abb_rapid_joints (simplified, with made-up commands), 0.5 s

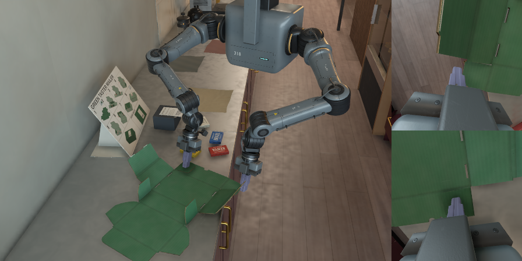R joints 78 19 -100 85 -67 -27 155, 544 -70 24, 31 -1 -95, -2 -100 0, 0. L joints 72 41 -92 93 -64 -28 134, 551 212 24, 31 -1 -95, -3 -100 0, 0. Torso joints 510. Base. Camera 1597 727 1063, -68 -48 -55, -55 83 -4
T_ROB_R: MoveAbsJ [77.7,18.8,-100.2,85.3,-67.2,-27.0,154.8], v10, fine, tool0;
T_ROB_R: g_MoveTo 0.0;
T_ROB_L: MoveAbsJ [71.9,40.8,-91.6,92.9,-63.8,-27.5,134.3], v10, fine, tool0;
T_ROB_L: g_MoveTo 0.0;
Set_torso [510.1];
Set_base [0.0,0.0,0.0];

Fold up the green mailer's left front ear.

T_ROB_R: MoveAbsJ [77.4,18.7,-100.4,85.1,-66.8,-27.1,154.6], v10, fine, tool0;
T_ROB_R: g_MoveTo 0.3;
T_ROB_L: MoveAbsJ [71.2,41.2,-92.8,92.0,-61.5,-27.5,132.8], v30, fine, tool0;
T_ROB_L: g_MoveTo 0.2;
Set_base [0.1,0.1,0.0];
